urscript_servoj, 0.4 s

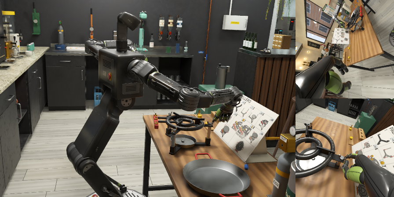R joints 39 73 -40 85 105 -79 -42, 408 -416 155, -30 3 -95, 63 76 -17, 0, tips 33 78 94, 30 118 118, 5 40 64, -10 38 58, -22 38 54. L joints 44 99 -41 99 138 -64 -95, 404 429 311, 42 -3 -91, -14 99 -10, 26, tips 16 -26 125, 24 -67 125, 6 -67 125, -10 -40 66, -21 -39 60. Torso joints 456. Base. Camera -683 -1525 734, 48 83 -28, 87 -49 5
servoj([0.6809, 1.2790, -0.6923, 1.4783, 1.8392, -1.3768, -0.7348]) # right
rq_move(255) # right
set_thumb([0.033, 0.078, 0.094]) # right
set_index([0.030, 0.118, 0.118]) # right
set_middle([0.005, 0.040, 0.064]) # right
set_ring([-0.010, 0.038, 0.058]) # right
set_little([-0.022, 0.038, 0.054]) # right
servoj([0.7648, 1.7281, -0.7172, 1.7252, 2.4120, -1.1256, -1.6630]) # left
rq_move(185) # left
set_thumb([0.016, -0.026, 0.125]) # left
set_index([0.024, -0.067, 0.125]) # left
set_middle([0.006, -0.067, 0.125]) # left
set_ring([-0.010, -0.040, 0.066]) # left
set_little([-0.021, -0.039, 0.060]) # left
set_torso([0.456])
set_base([0.000, 0.000, 0.0000])

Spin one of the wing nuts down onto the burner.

servoj([0.6000, 1.3710, -0.6836, 1.5657, 1.8988, -1.3085, -0.7380]) # right
set_index([0.027, 0.112, 0.121]) # right
set_middle([0.005, 0.040, 0.065]) # right
set_little([-0.022, 0.037, 0.055]) # right
servoj([0.7653, 1.7305, -0.7187, 1.7270, 2.4142, -1.1243, -1.6643]) # left
set_thumb([0.015, -0.025, 0.124]) # left
set_index([0.024, -0.068, 0.125]) # left
set_middle([0.006, -0.068, 0.126]) # left
set_ring([-0.010, -0.041, 0.065]) # left
set_base([0.000, 0.000, 0.0001])
